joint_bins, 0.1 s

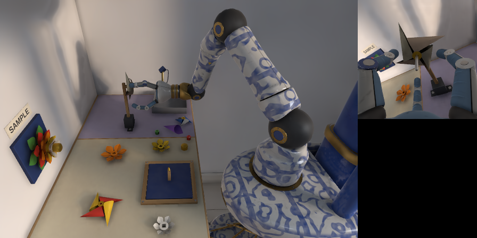R joints 60 46 -2 114 121 80 -13, 508 -380 179, 100 -6 0, -3 -51 -86, 89, tips 0 -52 147, 46 27 147, -46 27 147. Torso joints 480. Base. Camera 413 467 660, -8 -80 -59, -100 10 0

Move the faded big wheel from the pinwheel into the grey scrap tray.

127 129 128 127 129 128 126 161 128 128 128 128 128 128 128 128 128 128 128 128 128
